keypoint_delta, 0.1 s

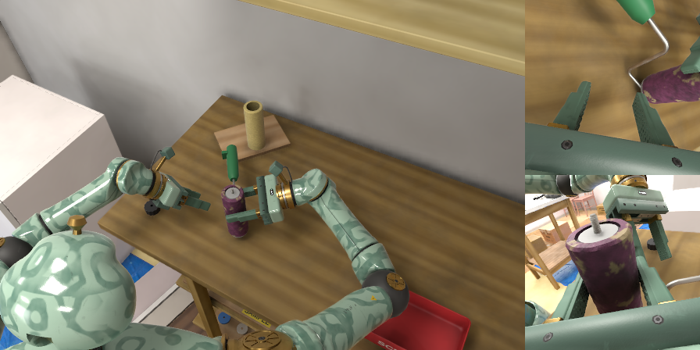R -126 879 651, -98 18 -9, -9 -2 100, 53. L -214 925 709, 68 71 17, 53 -33 -78, 52. Base. Camera 1778, -4 76 65, 100 6 0

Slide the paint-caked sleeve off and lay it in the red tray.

R500501500499501510501502490 L514530491509487495536462515
